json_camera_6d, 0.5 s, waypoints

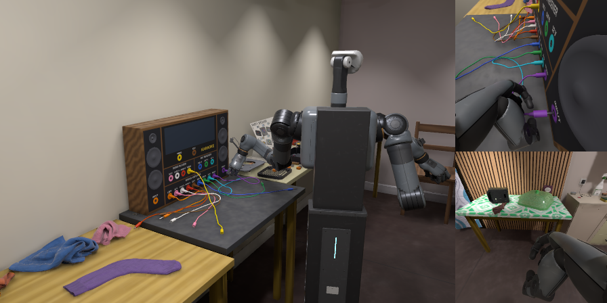R 994 134 1731, 34 71 62, 65 31 -70, 10, tips 17 28 107, 26 65 109, 6 44 75, -13 40 67. L 14 126 2165, -31 66 69, 27 -63 73, 8, tips 18 -29 108, 25 -63 109, 6 -44 75, -13 -40 67. Base. Camera 702, -1 -97 -25
{"right": {"position": [0.994, 0.134, 1.731], "rotation": [0.683, -0.639, 0.355, 0.648, 0.305, -0.698], "gripper": 0.010, "thumb": [0.017, 0.028, 0.107], "index": [0.026, 0.065, 0.109], "middle": [0.006, 0.044, 0.075], "ring": [-0.013, 0.040, 0.067]}, "left": {"position": [0.014, 0.126, 2.165], "rotation": [-0.913, -0.408, -0.014, 0.271, -0.632, 0.726], "gripper": 0.008, "thumb": [0.018, -0.029, 0.108], "index": [0.025, -0.063, 0.109], "middle": [0.006, -0.044, 0.075], "ring": [-0.013, -0.040, 0.067]}, "base": [0.000, 0.000, 0.000]}

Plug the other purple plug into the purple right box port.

{"right": {"position": [0.994, 0.134, 1.730], "rotation": [0.683, -0.639, 0.355, 0.648, 0.305, -0.698], "gripper": 0.010, "thumb": [0.018, 0.027, 0.108], "index": [0.026, 0.065, 0.109], "middle": [0.006, 0.044, 0.075], "ring": [-0.013, 0.040, 0.068]}, "left": {"position": [0.015, 0.125, 2.165], "rotation": [-0.911, -0.413, 0.001, 0.286, -0.629, 0.722], "gripper": 0.001, "thumb": [0.017, -0.034, 0.108], "index": [0.024, -0.058, 0.109], "middle": [0.006, -0.044, 0.074], "ring": [-0.013, -0.041, 0.066]}, "base": [0.000, 0.000, 0.000]}
